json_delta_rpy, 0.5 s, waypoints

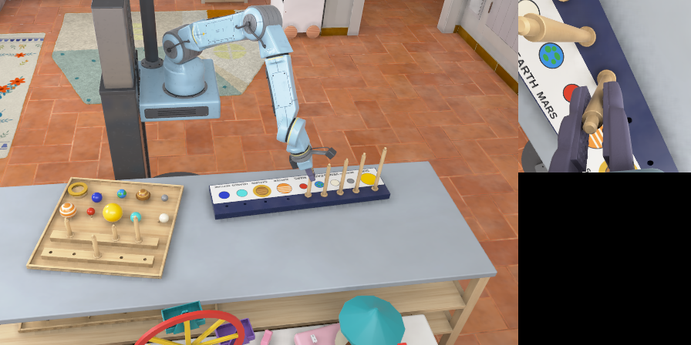R 437 -494 120, 41 -9 -91, -20 -98 0, 11. Camera 27 -1695 1199, 15 75 -65, 99 -15 5

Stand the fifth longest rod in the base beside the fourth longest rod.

{"arm": {"position": {"x": 0.0, "y": -0.1, "z": -12.9}, "rotation": {"roll": 0.0, "pitch": 0.1, "yaw": 0.0}, "grip": 0.00}}
